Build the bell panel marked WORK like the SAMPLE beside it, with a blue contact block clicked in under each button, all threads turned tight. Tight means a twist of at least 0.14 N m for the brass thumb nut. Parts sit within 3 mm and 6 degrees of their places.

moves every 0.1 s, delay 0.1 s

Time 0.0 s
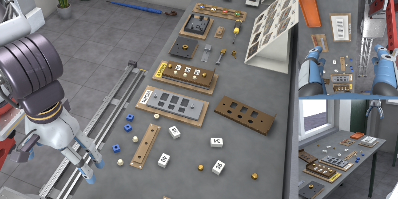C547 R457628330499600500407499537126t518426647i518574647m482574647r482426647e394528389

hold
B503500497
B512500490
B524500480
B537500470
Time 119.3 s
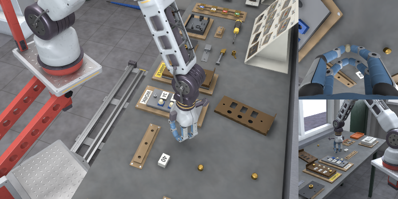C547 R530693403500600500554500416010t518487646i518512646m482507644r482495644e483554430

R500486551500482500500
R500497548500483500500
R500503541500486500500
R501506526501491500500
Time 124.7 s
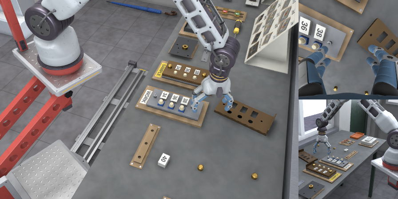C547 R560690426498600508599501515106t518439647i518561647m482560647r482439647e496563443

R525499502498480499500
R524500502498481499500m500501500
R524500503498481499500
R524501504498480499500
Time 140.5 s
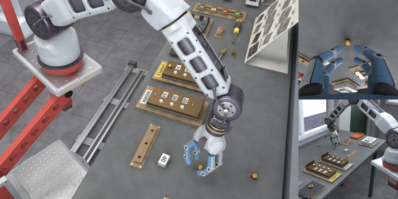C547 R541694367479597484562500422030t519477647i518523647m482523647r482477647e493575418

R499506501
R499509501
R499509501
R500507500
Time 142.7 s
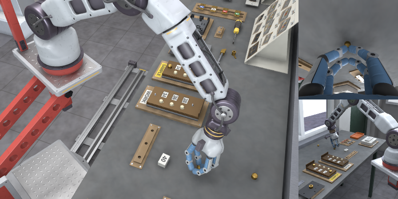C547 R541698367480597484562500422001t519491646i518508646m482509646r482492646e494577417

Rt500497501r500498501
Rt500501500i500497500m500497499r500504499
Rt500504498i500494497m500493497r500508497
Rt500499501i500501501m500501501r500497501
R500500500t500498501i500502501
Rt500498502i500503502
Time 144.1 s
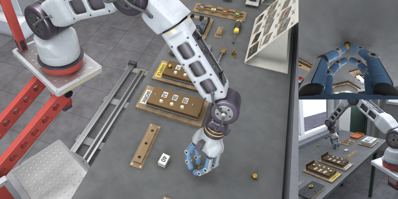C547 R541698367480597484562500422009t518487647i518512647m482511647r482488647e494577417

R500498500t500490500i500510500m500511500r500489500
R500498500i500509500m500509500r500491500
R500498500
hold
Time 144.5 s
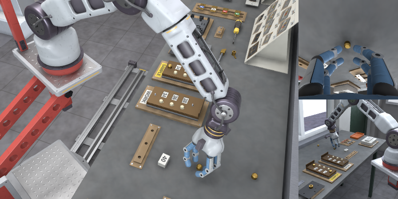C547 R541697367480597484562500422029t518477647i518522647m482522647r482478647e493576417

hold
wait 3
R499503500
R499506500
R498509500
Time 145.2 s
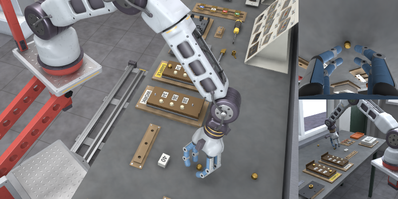C547 R540698367480597484562500422030t518477647i518523647m482523647r482477647e494577417

R499509501
R499508501
R500506500
hold
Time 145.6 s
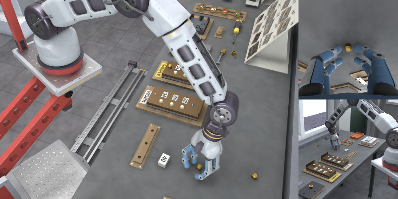C547 R540701368480597484562500422030t518477647i518523647m482523647r482477647e494578417

R500502500
Rt501501500
Rt501504500i500497500m500497500r500503500
Rt500506500i500495500m500495500r500505500
hold
Rt500506499i500495500m500495500r500505500
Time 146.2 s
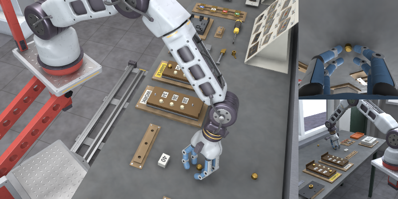C547 R540701368480597484563500422023t518480647i518519647m482519647r482481647e494579416

Rt500506500i500495500m500495500r500505500
Rt500506500i500495500m500495500r500505500
Rt500505500i500495500m500495500r500505500
Rt500500499i500500499m500495500r500505500
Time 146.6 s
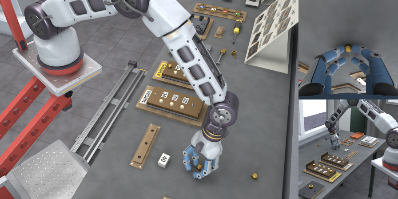C547 R540701368480597484563500422016t518484647i518516647m482514647r482486647e494578416

Rt500504498i500494498m500496498r500504498
Rt500509497i500488496m500491496r500509496
Rt500513495i500482493m500487493r500513493
hold
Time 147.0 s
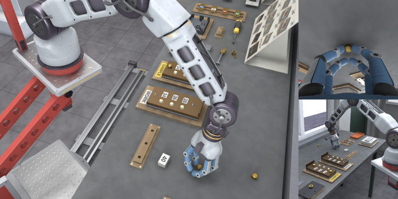C547 R540701368480597484562500422014t518485647i518515646m482506644r482494644e494579416

Rt501513495i500483493m500491496r500509496
hold
hold
hold
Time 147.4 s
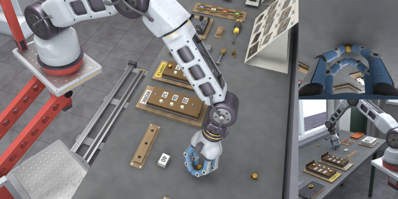C547 R540701368480597484563500422013t518486646i518515646m482506643r482494643e494579416

hold
hold
R500493511500502500500
R500482523500505500500
R500468539500508500500t500511496i500485494m500494497r500506497
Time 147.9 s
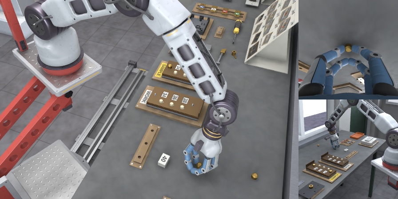C547 R540698372480597485560500420013t519486647i518515646m482506643r482494643e494575419

R501462549500510500500t499507498i500490497m500499500r500501500
R501463557500511500500t499506498i500492497m500501500r500499500
R500470558500511501500t500507498i500490497m500499500r500501500
R500482559501511501500t500506498i501492497m500499500r500501500
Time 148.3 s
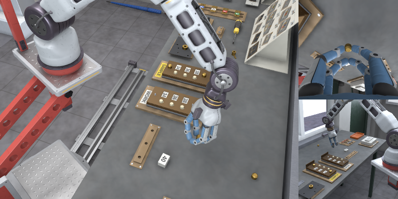C547 R539684394478597487548499412014t518485647i518515647m482507644r482493644e491561432

R500493558501511500500t500508497i501490496m500498499r500502499
R500501558501512500500t500507497i501491497m500499500r500501500
R500505557500512500500
R501509552500510500500
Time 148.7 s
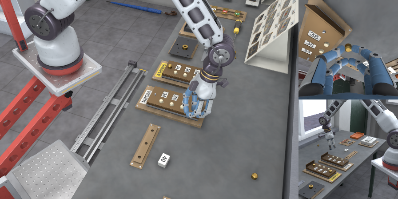C547 R539683417476597491533499406014t518485647i518516647m482507644r482493644e491557444

R501511545501508500500t500506498
R500510529501506500500t500507498m500498499r500502499
R500507513t500506498i501491497m500499499r500501499
R500504503i501491497
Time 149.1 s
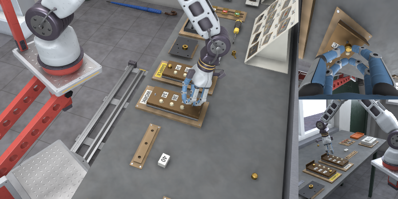C547 R539687430475597493525499403014t518485647i518516647m482507644r482493644e493557450

Ri501491497
R500501500i501491497
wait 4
R501503500
R501507499
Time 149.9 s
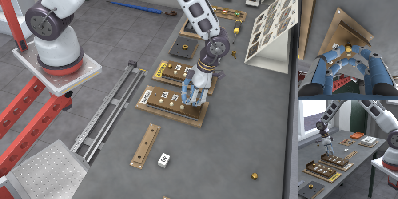C547 R539688431476597493525500403014t518485647i518516647m482507644r482493644e494558450

R500507499
R498505499
R498503500
R499503500
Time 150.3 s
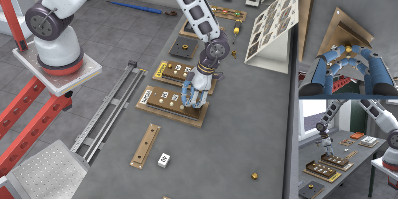C547 R539690430476597494525500403014t518485647i518516647m482507644r482493644e495559449

R500502500
R500502500
Rt500507497i501491497m500498500r500502500
R500501500t500508497i501489496m500497499r500503499
Rt500510496i501487495m500495498r500505498
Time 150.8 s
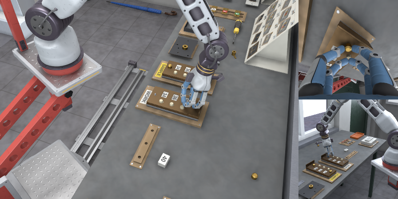C547 R539691431476597494525500403014t518485647i518515646m482507644r482494644e495559449

Rt500511496i501486494m500494497r500506497
R500501500500502501500t500514494i501480492m500489495r500511495
R500501501500508501500t500523489i501469484m500478487r500522487
R500501501500516500500t500524488i501467482m500476486r500524486
R499501502500527500500t500526486i501464479m500474483r500526483
R500501503500534500500t500529484i501461476m500471480r500529480
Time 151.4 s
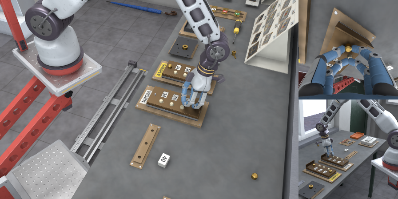C547 R539691431475597497510500400012t518486647i518514646m482505643r482495643e495560448

R500500503500531500500t500530483i501461475m500470479r500530479
R500500502500524500500t500523488i501469483m500477485r500523485
R500500501500513500500t500508497i500489496m500492496r500508496
R500500500500505500500t500499500i500500501m500500501r500500501
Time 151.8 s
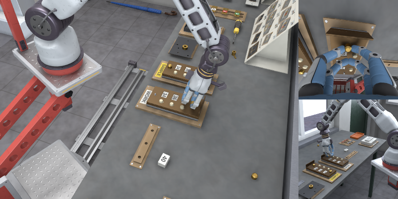C547 R539691433475597507471500404012t518486647i518514646m482505643r482495643e495560446

Ri500501500m500501500r500499500
hold
R500500500t500500499i500501499m500500499r500500499
R501500500t500498500i500503500m500502500r500498500
R510499500i500503500m500502500r500498500
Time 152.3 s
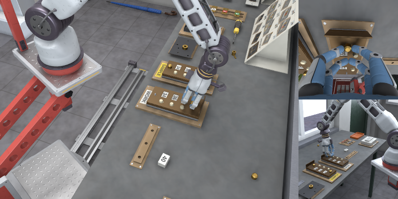C547 R539691433476597508470500405017t518483647i518516646m482507644r482493644e495560446

R515499502501500501500t500498500
R500500512t500500499i500501500m500505501r500495501
R479500519500500500500i500499500m500506502r500493502
R473499506m500506502
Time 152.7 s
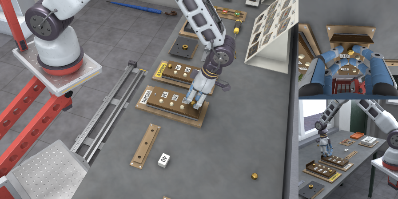C547 R541691435475596508470500405028t518481646i518525648m482511644r482489644e495560447

R484500486i500490498r500496501
R507500471m500503501r500497501
R525501473i500499500
R527501493t501502500m500502501
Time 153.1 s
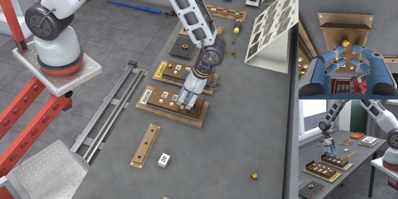C547 R537691430475596508470500405026t517475648i518517646m482516646r482484646e495561443

R516500513t502511498
R492500529t501505499m500501500r500499500
R475500527t500501500
R473499507
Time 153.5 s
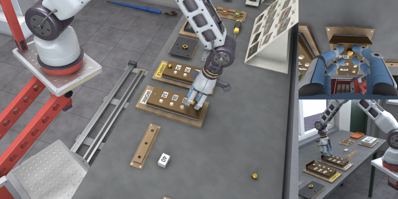C547 R540691435475597508470500405025t519483646i518524648m482517647r482483646e495559447

R485501486i500491498
R507501471t500499500i500497499
R525500473
R528501493
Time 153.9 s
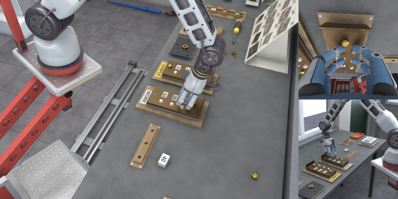C547 R537691430475596508470500405026t517476648i518518646m482517646r482483646e495561443

R516501513t501510497
R493500529t500505499
R475499527t500501500
R473499507
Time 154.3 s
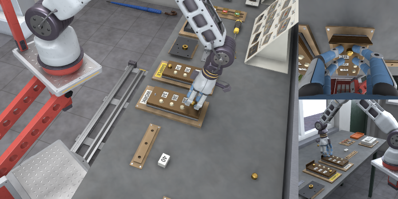C547 R541691435476597508470500405026t518483646i518524648m482517646r482483646e495560447

R484501486i500491498
R508501470
R525500473i500499500
R528501494
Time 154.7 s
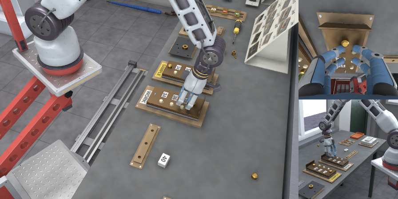C547 R536691431475596508470500405022t518480647i518518646m482518646r482482646e494559444

R516501513t502510497
R493500529t501505499
R475499526t500501500
R473499507
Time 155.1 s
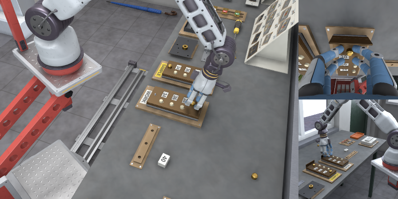C547 R542691434475597508470500405021t519482646i518519647m482518646r482482646e496562446

R484501486i500491498
R507501471t500499500
R525501473i500499500
R528501493
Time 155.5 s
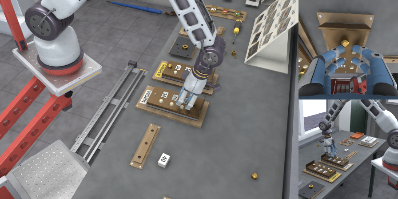C547 R537691430475596509470500405026t517476648i518518647m482518646r482482646e495561443

R517500513t502510498
R493499529
R476500529t500501500
R477499519
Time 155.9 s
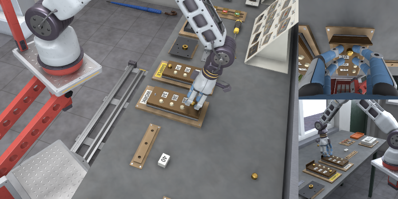C547 R541691435476597508470500405026t519482647i518525648m482518646r482482646e495560447

R489501510i500490497
hold
R500500500i500499500
R500500498
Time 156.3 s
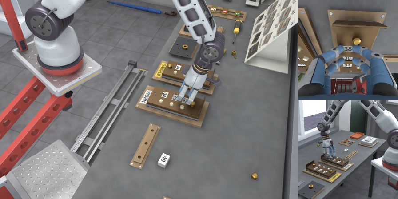C547 R536691439475597508470500405019t519482647i518517646m482518646r482482646e494558449

R496500487
R495500476
R509500470
R525501474
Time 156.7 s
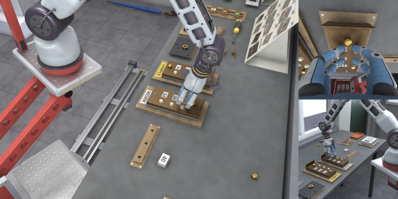C547 R536691431475596508470500405022t518480647i518518647m482518646r482482646e494559444

R528501493
R516500513t501510497
R493500529
R475500527t500501500
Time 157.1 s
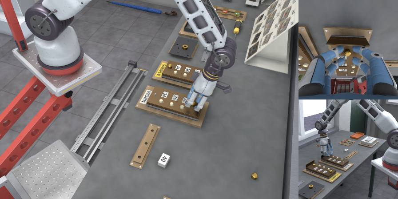C547 R542691434475597508470500405021t518482646i518520647m482518646r482482646e496562446

R473499507
R484500486i500491497
R507500471i500496499
R525501473i500499500
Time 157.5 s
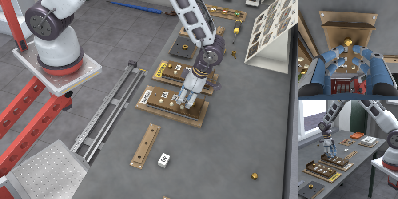C547 R535691433475597508470500405020t518482647i518518646m482518646r482482646e493558446

R528501493
R516500513t501510497
R493500529
R475500527t500501500
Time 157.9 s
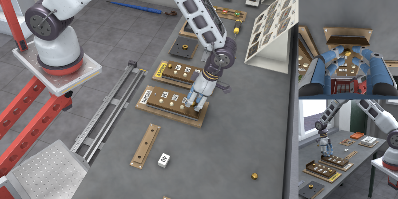C547 R543691433475597508470500405020t518482646i518518647m482518646r482482646e497563445

R473499506
R485501486t500499500i500491497
R508501471i500496499
R525501474i500499500
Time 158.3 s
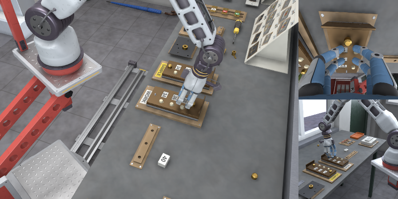C547 R536691431475596508470500405022t518480647i518518646m482518646r482482646e494560444

R527501493
R516501513t502510498
R493499529
R475499527t500501500
